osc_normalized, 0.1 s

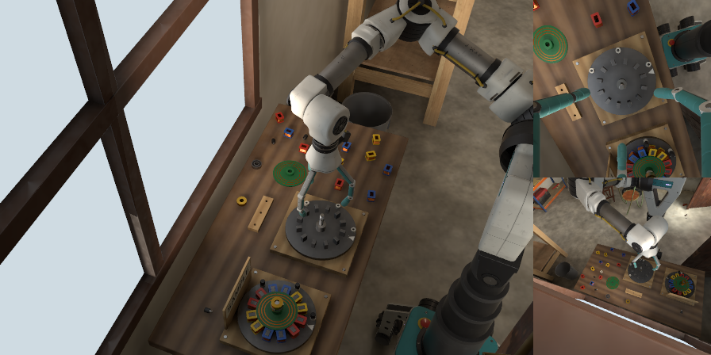R 458 75 186, 0 0 -100, -70 71 0, 112, tips 0 -63 200, 54 31 199, -54 31 199. Base. Camera 147 951 1386, 30 -56 -77, -89 -46 0

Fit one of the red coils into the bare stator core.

[0.014, -0.018, 0.023, 0.000, 0.000, 0.000, -0.26, 0.000, 0.014, 0.005, -0.015, -0.007, 0.001, 0.015, -0.007, 0.001, 0.000, 0.000, 0.000]
